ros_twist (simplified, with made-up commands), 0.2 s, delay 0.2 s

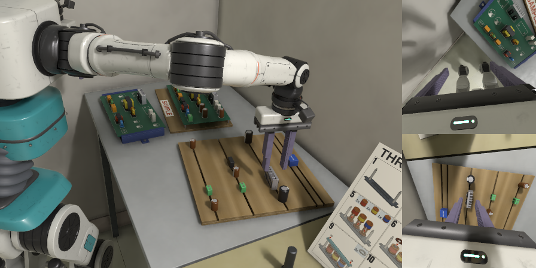R 166 -681 78, 0 0 -100, -40 92 0, 38. L 345 22 176, 0 0 -100, 0 -100 0, 128. Base. Camera -607 -643 643, 82 17 -54, 23 -97 3

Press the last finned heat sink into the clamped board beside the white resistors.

right_twist: {linear: {x: -0.001, y: 0.000, z: -0.004}, angular: {x: 0.00, y: 0.00, z: 0.00}}
right_gripper: {position: 0.038}
left_twist: {linear: {x: 0.000, y: 0.000, z: 0.000}, angular: {x: 0.00, y: 0.00, z: 0.00}}
left_gripper: {position: 0.128}
cmd_vel: {linear: {x: 0.000, y: 0.000}, angular: {z: 0.00}}
